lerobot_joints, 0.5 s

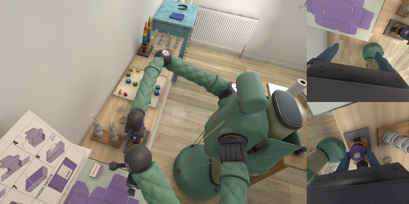R joints 107 5 -94 96 -73 86 3, 631 253 152, 0 0 -100, 100 -5 0, 47. L joints 143 79 -109 113 113 -116 38, 544 524 349, 0 0 -100, 0 -100 0, 110. Torso joints 459. Base. Camera 502 732 1102, 7 -63 -77, -97 -23 10
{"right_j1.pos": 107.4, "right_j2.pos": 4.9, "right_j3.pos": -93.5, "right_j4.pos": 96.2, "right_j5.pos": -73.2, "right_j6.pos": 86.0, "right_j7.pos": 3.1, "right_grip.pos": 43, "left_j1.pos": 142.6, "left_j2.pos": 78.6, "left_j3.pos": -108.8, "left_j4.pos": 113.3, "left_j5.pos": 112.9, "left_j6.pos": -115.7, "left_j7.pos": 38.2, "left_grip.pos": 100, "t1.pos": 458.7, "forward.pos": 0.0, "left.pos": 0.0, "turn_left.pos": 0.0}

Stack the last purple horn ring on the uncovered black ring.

{"right_j1.pos": 106.4, "right_j2.pos": 4.8, "right_j3.pos": -94.3, "right_j4.pos": 96.5, "right_j5.pos": -74.3, "right_j6.pos": 85.2, "right_j7.pos": 3.4, "right_grip.pos": 34, "left_j1.pos": 142.5, "left_j2.pos": 78.5, "left_j3.pos": -108.8, "left_j4.pos": 113.2, "left_j5.pos": 112.9, "left_j6.pos": -115.7, "left_j7.pos": 38.1, "left_grip.pos": 100, "t1.pos": 458.6, "forward.pos": 0.0, "left.pos": 0.0, "turn_left.pos": 0.0}
